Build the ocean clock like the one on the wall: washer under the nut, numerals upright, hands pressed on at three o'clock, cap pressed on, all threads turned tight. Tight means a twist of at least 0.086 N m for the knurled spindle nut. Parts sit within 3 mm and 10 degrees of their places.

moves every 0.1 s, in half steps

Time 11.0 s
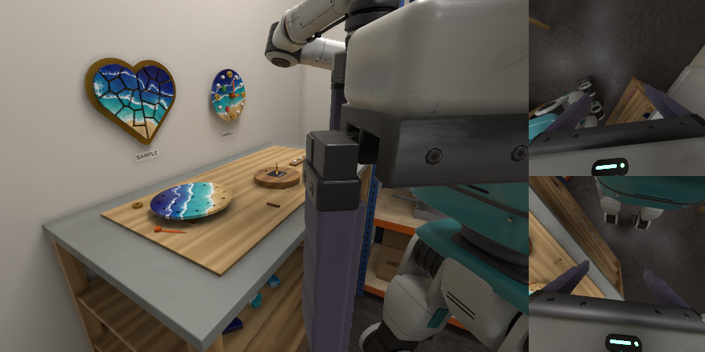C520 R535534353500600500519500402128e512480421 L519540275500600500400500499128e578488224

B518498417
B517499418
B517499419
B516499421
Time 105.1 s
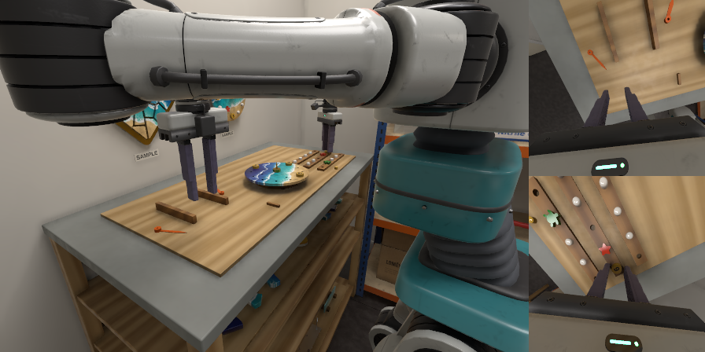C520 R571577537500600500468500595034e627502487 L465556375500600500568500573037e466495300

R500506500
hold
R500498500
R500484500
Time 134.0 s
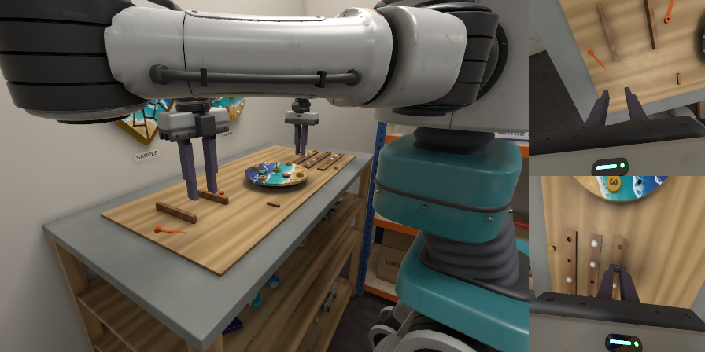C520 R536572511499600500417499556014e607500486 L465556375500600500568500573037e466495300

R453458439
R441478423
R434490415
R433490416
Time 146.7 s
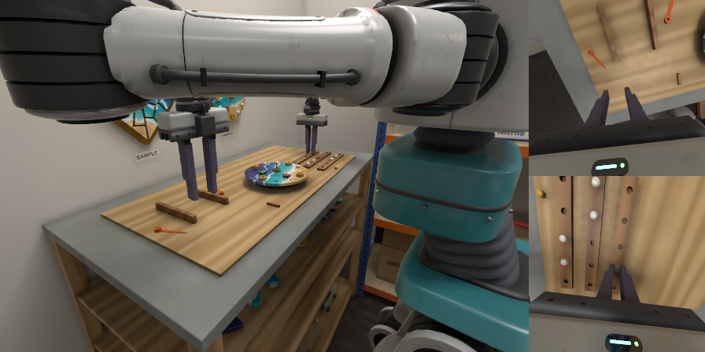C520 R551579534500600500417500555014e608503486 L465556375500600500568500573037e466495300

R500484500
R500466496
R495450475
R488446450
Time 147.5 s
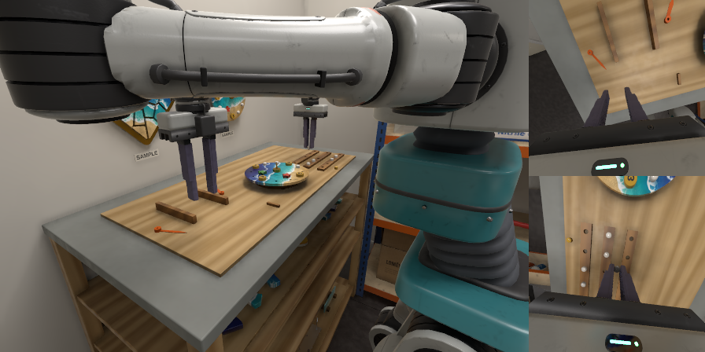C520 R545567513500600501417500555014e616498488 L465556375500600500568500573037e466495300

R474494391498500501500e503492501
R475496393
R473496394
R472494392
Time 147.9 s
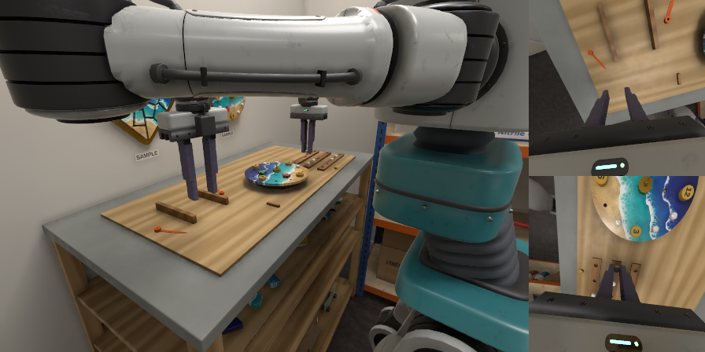C520 R539565487500600501417499555014e615497488 L465556375500600500568500573037e466495300

R472494392
R473494394
R473496394
R476502399
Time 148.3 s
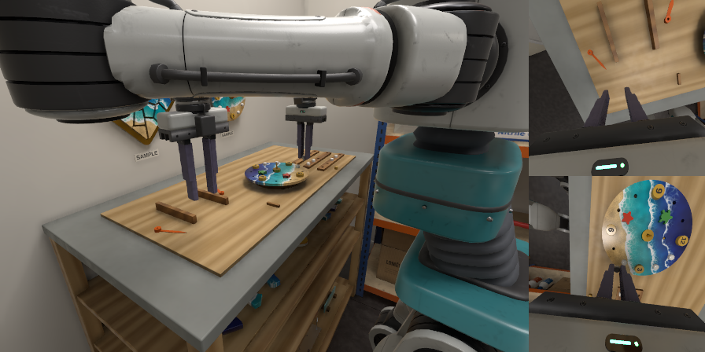C520 R532564464500600501417500555014e606497486 L465556375500600500568500573037e466495300

R482522427
R490536462e478510494
R497528486
R498510497
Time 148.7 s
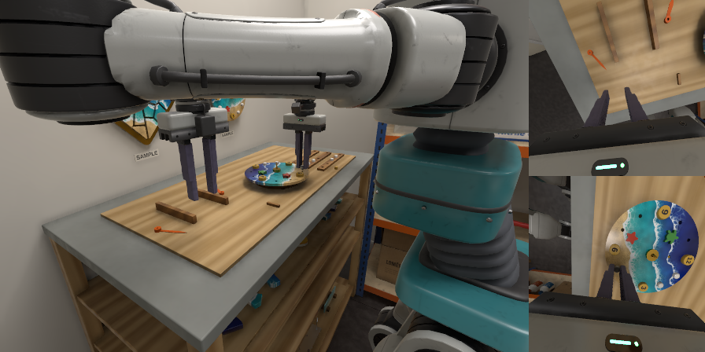C520 R530569456500600501417500555014e600498485 L465556375500600500568500573037e466495300

R500502500
hold
hold
R501502502
R501504502
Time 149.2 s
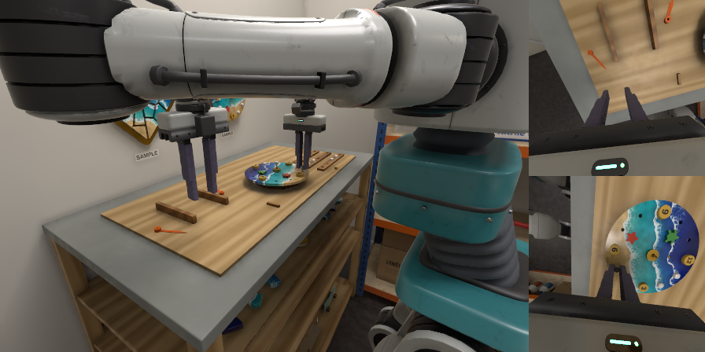C520 R531570456500600500417500555014e600498485 L465556375500600500568500573037e466495300

R501508502
R500510500
R500508500
hold
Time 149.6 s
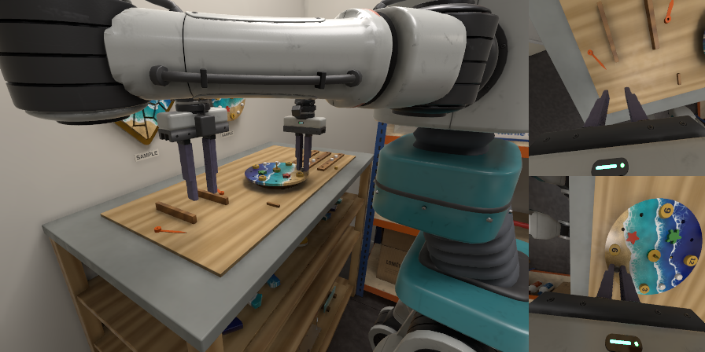C520 R531572456500600500417500555014e600499485 L465556375500600500568500573037e466495300

hold
hold
R498504501
R498508501500500500510
R500506500
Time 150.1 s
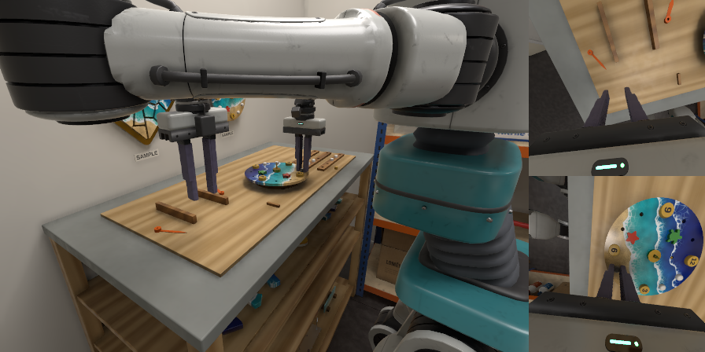C520 R530572456500600500417500555014e600500485 L465556375500600500568500573037e466495300

hold
hold
hold
hold
R500498500
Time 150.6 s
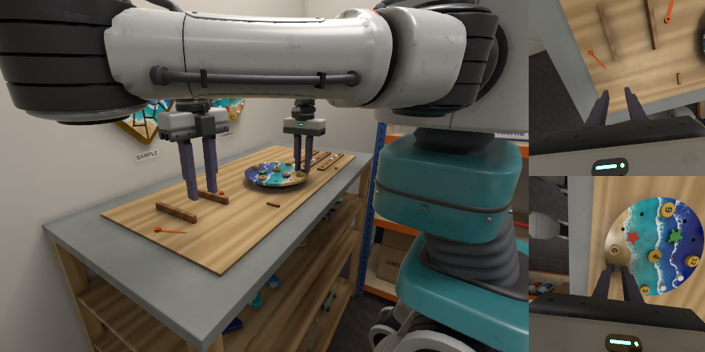C520 R531573456500600500417500555024e600500485 L465556375500600500568500573037e466495300

R500486500
R501472502500498500500
R504460511500490500500
R506458524500480500503
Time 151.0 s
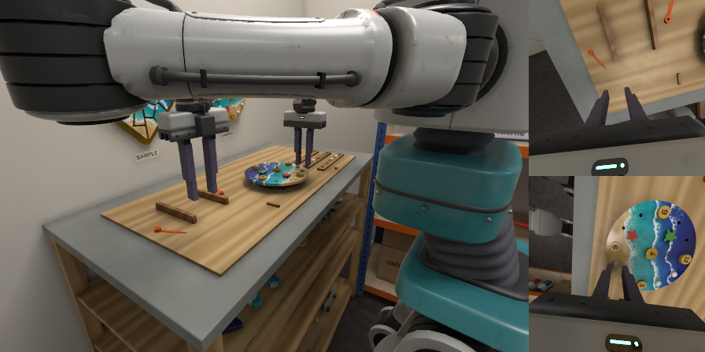C520 R531566458500600500414500551024e601497485 L465556375500600500568500573037e466495300

R511474535500472500500
R512494542500468500500
R513504543500466500500
R513508543500466500500
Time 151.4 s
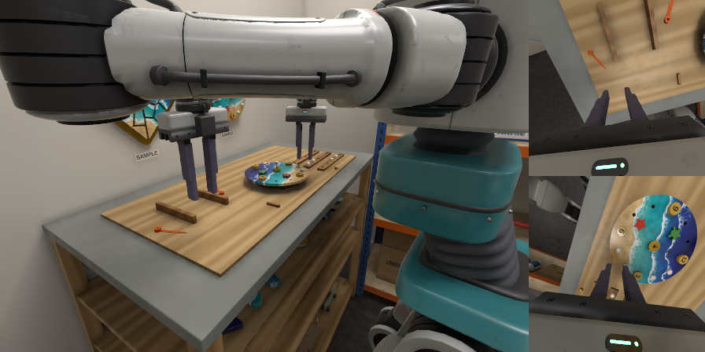C520 R534565467499600500404499529027e606496486 L465556375500600500568500573037e466495300

R513508543500466500500
R513508543502466499500
R513508543502466499500
R514508545500466500500
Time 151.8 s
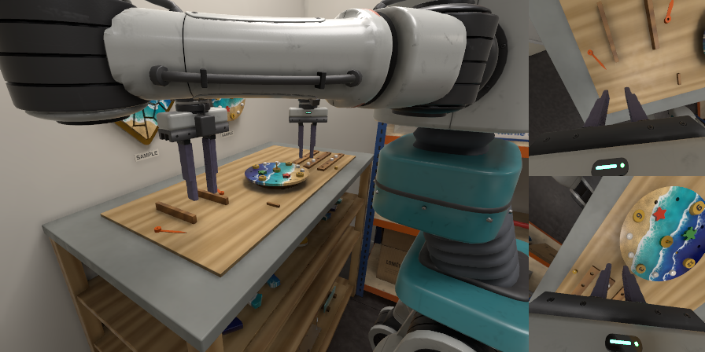C520 R537566476500600500400500503027e611497487 L465556375500600500568500573037e466495300

R513508543500464500500
R513506543502464499500
R513506543502466499500
R513508543500466500500
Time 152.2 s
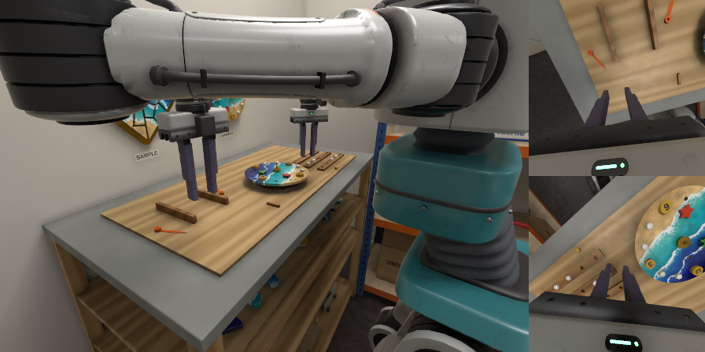C520 R540568486500600500403500477027e614498487 L465556375500600500568500573037e466495300

R513514543500466500500
R512520542500466500500
R509530532502476499500
R504538519502486499500
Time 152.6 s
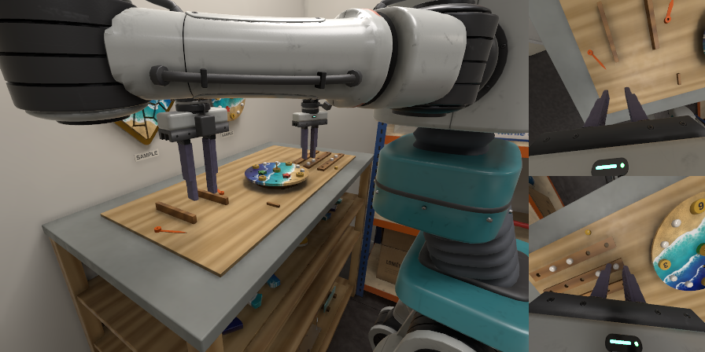C520 R542573493500600500410500457027e616500488 L465556375500600500568500573037e466495300

R501526506
R501510502501498502500
hold
hold
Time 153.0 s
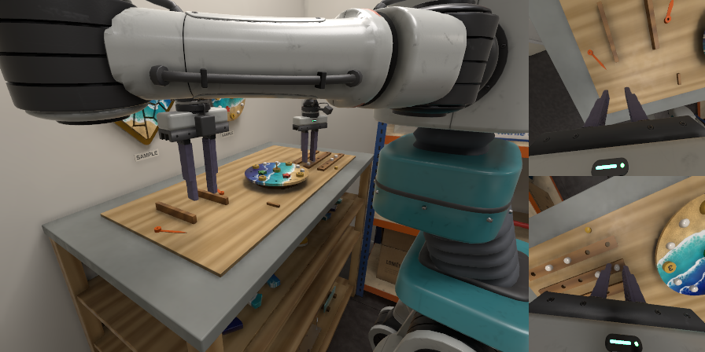C520 R542576494500600500410500456027e617501488 L465556375500600500568500573037e466495300

R500512500
R500522500500500500473
R502518499
hold
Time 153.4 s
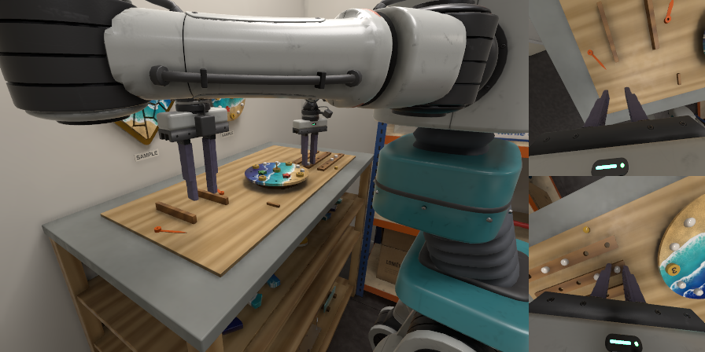C520 R542579494500600500410500455027e617502487 L465556375500600500568500573037e466495300

hold
hold
hold
R500496500
R500482500
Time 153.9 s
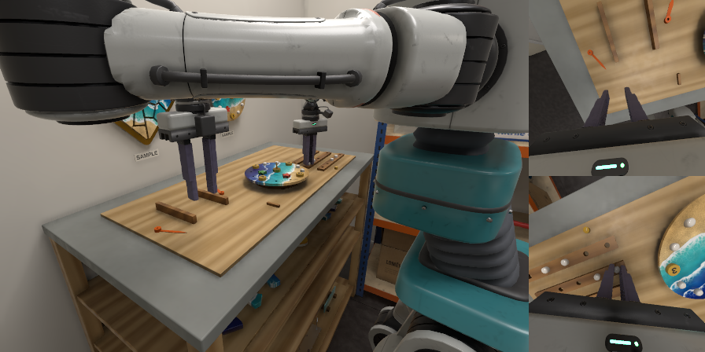C520 R542579494500600500410500456014e617502487 L465556375500600500568500573037e466495300

R498464497e498480501
R493448483e494470501
R485440465499500498500e488474500
R474456437e471486498
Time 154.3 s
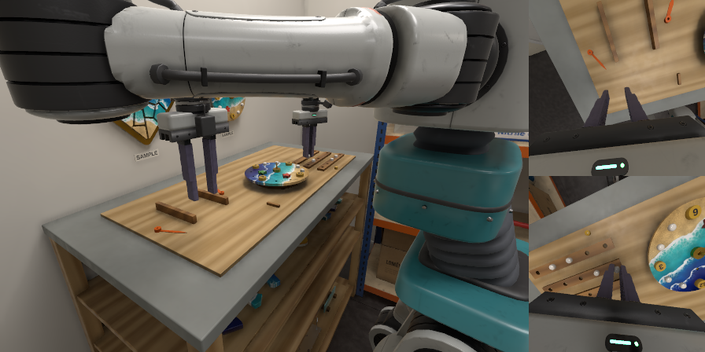C520 R541568490500600500410500456014e616497488 L465557375500600500568500573037e466495300

R465478417e461492496
R462492407
R461494405
R461494405
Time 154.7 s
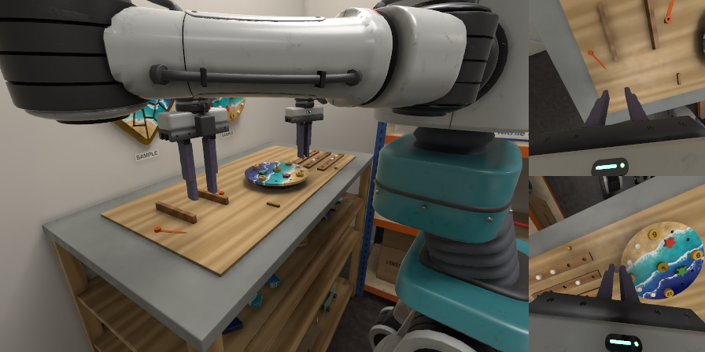C520 R532565471500600501410501456014e606496486 L465556375500600500568500573037e466495300

R464492406
R464492406
R462494407
R462500407
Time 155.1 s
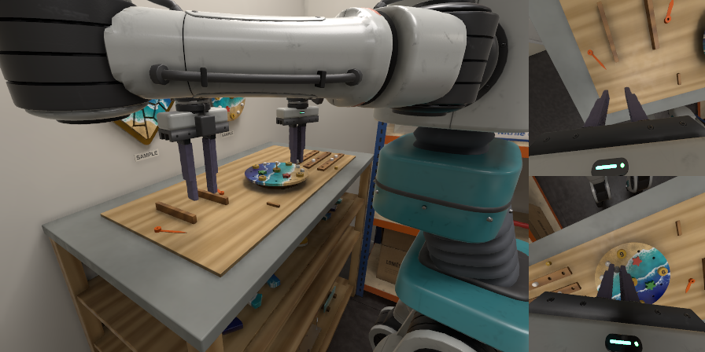C520 R524563450501600500410501456014e592496482 L465556375500600500568500573037e466495300

R464510415
R477528442
R490538474
R497528495
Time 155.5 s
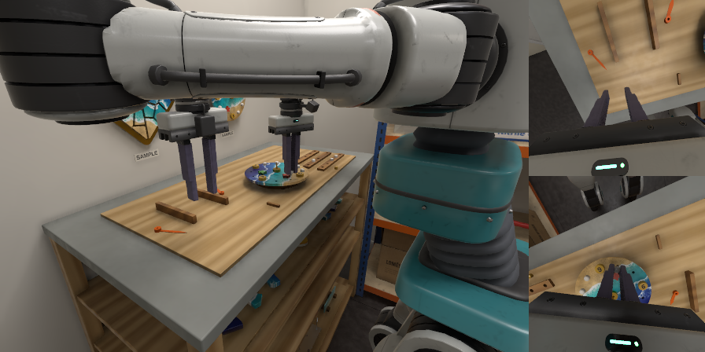C520 R519568438501600500410501456014e582499477 L465556375500600500568500573037e466495300

R499512498
R500502500
hold
hold
hold
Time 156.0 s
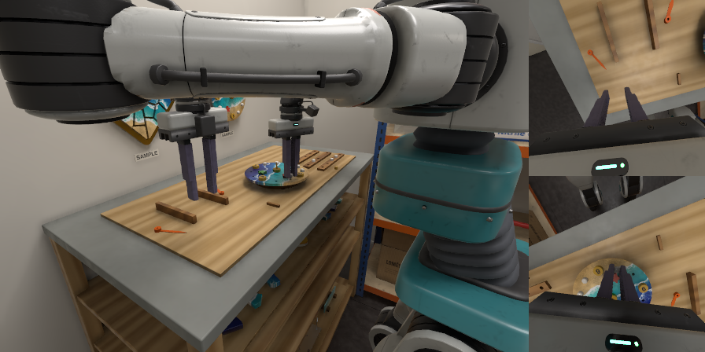C520 R518570437500600500410500456014e582500477 L465556375500600500568500573037e466495300

hold
R498500501
R498502501
R500506500
R500510500
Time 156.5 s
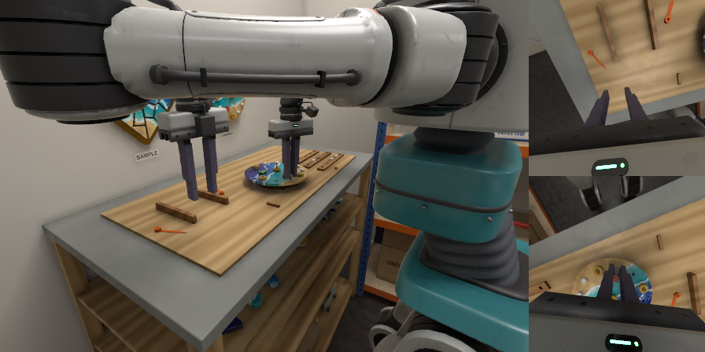C520 R518570437500600500410500456014e582500477 L465556375500600500568500573037e466495300

R500508500
hold
hold
hold
R500504500
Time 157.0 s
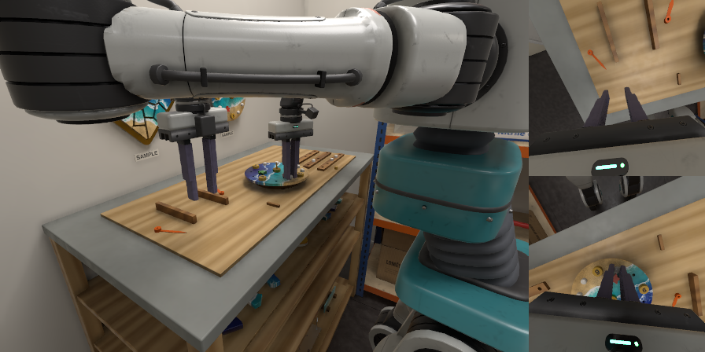C520 R518571437500600500410500456014e582500477 L465556375500600500568500573037e466495300

R500508500500500500510
R500508500
hold
R500500500
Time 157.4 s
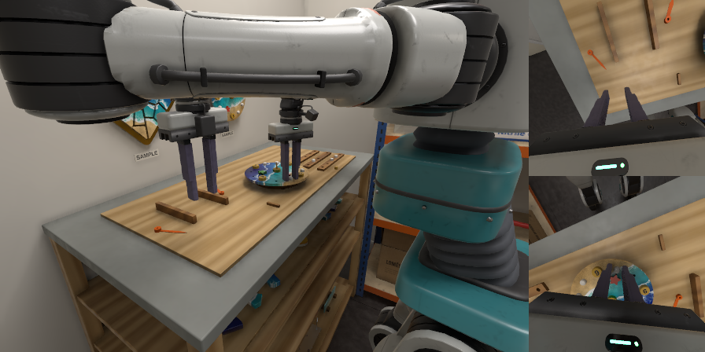C520 R518573438500600500410500456024e582501477 L465556375500600500568500573037e466495300

R500498500e500492500
R500486500
R502472503
R510458522
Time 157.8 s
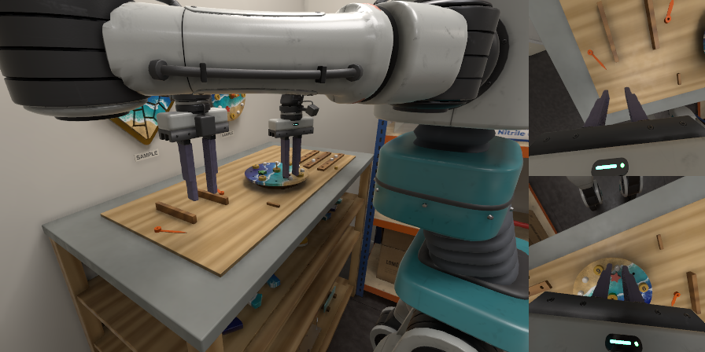C520 R519569438500600500410500456024e582499477 L465557375500600500568500573037e466494300

R518454545500500500503
R531474568
R538496584
R542508591
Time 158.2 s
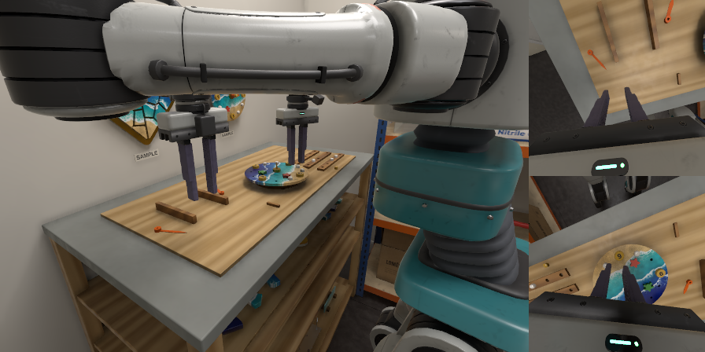C520 R525564451500600500410500456027e593496482 L465556375500600500568500573037e466494300

R543510593
R543510593
R541508594
R540508592
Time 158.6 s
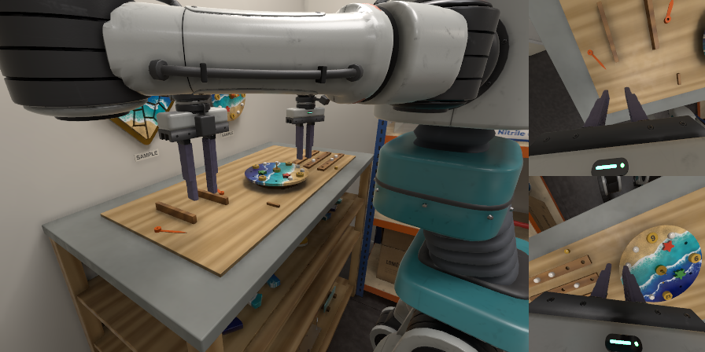C520 R535566474500600499410500456027e608497487 L465556375500600500568500573037e466494300

R540510592
R542510591
R543508593
R540512592
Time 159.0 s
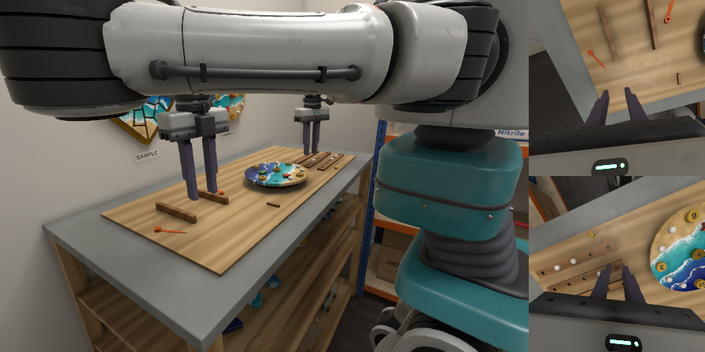C520 R543568491500600499410500456027e618498488 L465556375500600500568500573037e466494300

R536518585
R525530557
R514540529
R506528510
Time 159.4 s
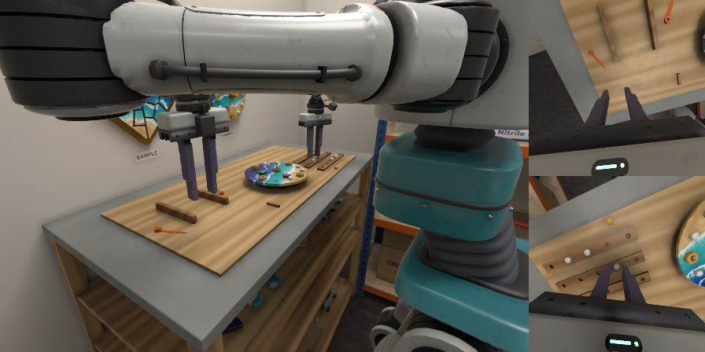C520 R549574504500600499410500456027e622500488 L465556375500600500568500573037e466494300

R501510502
hold
hold
R500512500
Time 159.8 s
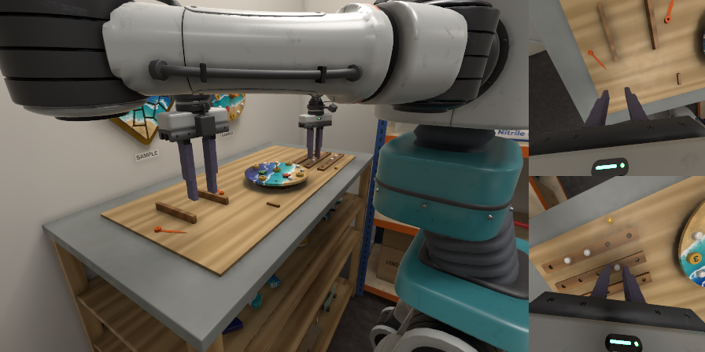C520 R549576505500600500410500456027e622501488 L465556375500600500568500573037e466494300

R499522498500500500473
R499518498
hold
hold
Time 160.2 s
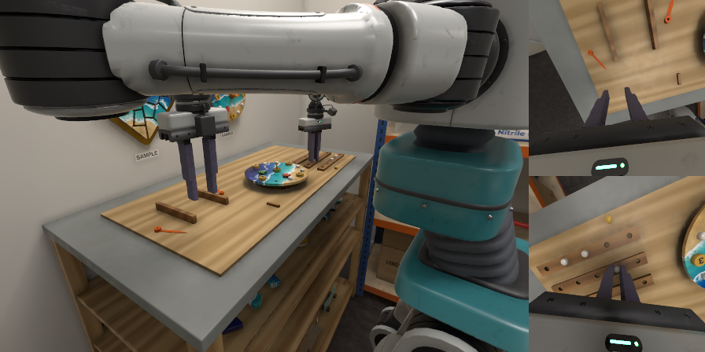C520 R549579504500600500410500456014e622502488 L465556375500600500568500573037e466494300

R500500500
hold
R500498500
R500484500
R498464497e501480502
R489446481
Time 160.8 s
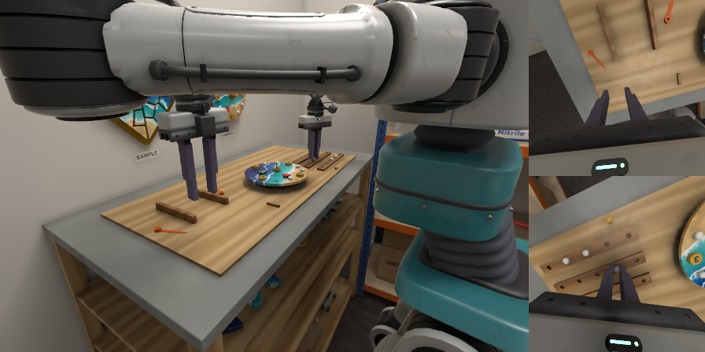C520 R549576504500600500410500456014e622500488 L465556375500600500568500573037e466494300

R478438460
R460456433
R447480413500500500500
R442492404
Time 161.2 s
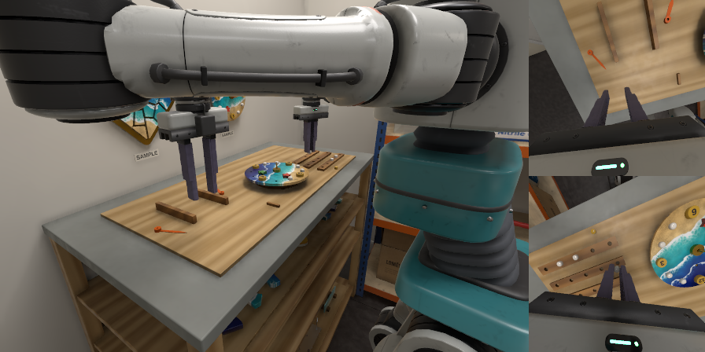C520 R541566491500600500410500456014e616497488 L465556375500600500568500573037e466495300

R442494404
R444494403
R444494403e432494485
R444494403e431490479
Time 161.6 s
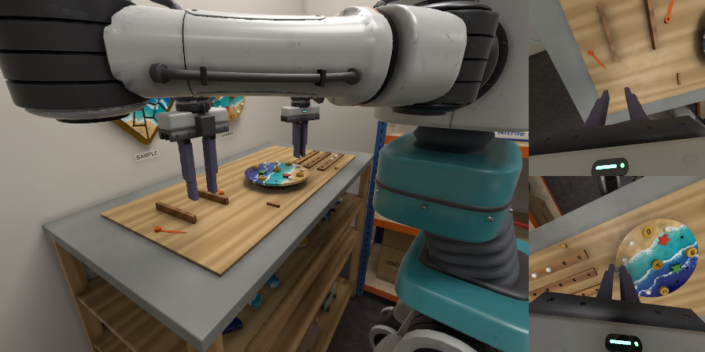C520 R530565473500600500410501456014e602496485 L465556375500600500568500573037e466495300

R442494404
R442496404
R443494406
R445498405
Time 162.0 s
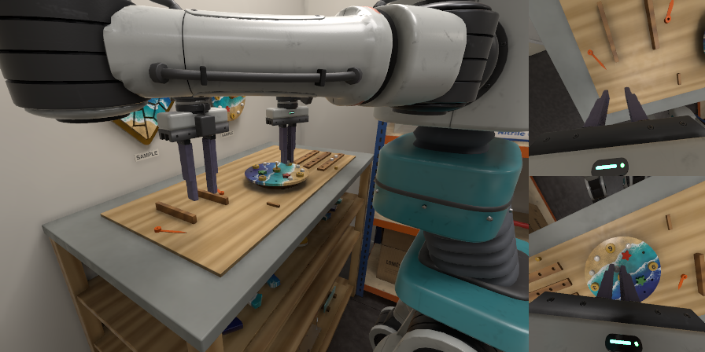C520 R516563449501600500410501456014e584495478 L465556375500600500568500573037e466495300

R448506410
R463528438
R481542470
R494532490
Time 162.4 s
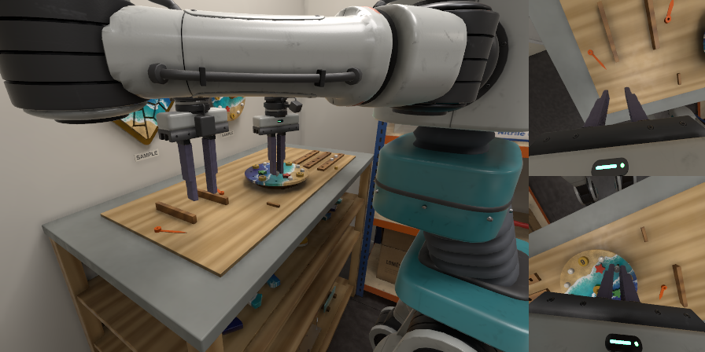C520 R507568436501600500410501456014e573498471 L465556375500600500568500573037e466495300

R499512498
hold
hold
hold
R498502501
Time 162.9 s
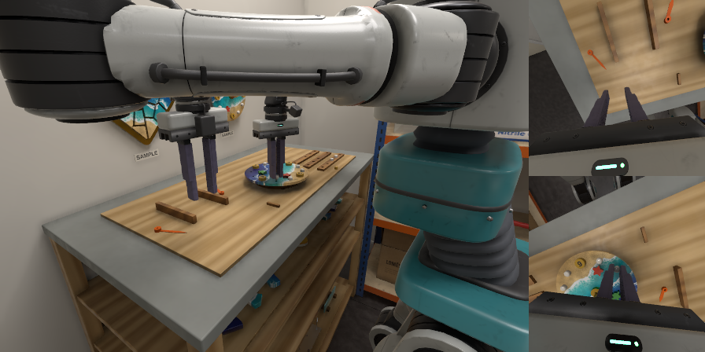C520 R507570435500600500410500456014e573499471 L465556375500600500568500573037e466495300

R498504501
R500508500
R500510500
R500508500
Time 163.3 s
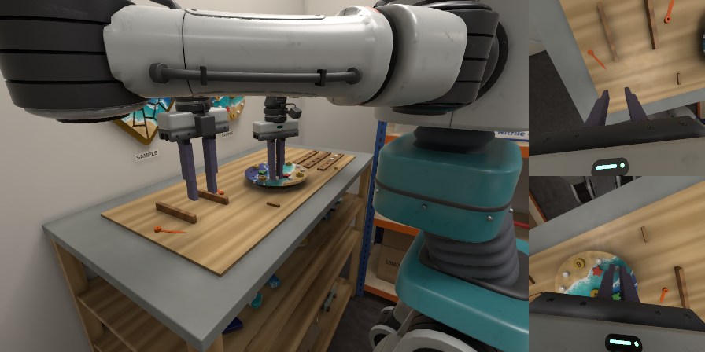C520 R507571435500600500410500456014e573500471 L465556375500600500568500573037e466495300

hold
hold
hold
R500504500
R500508500500500500510
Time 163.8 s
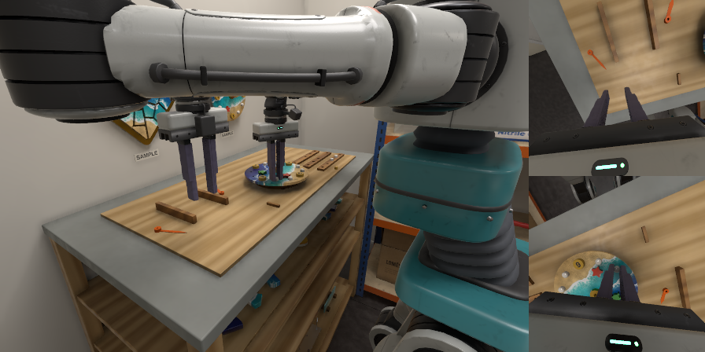C520 R507572435500600500410500456014e573500471 L465556375500600500568500573037e466495300

hold
hold
hold
R500498500
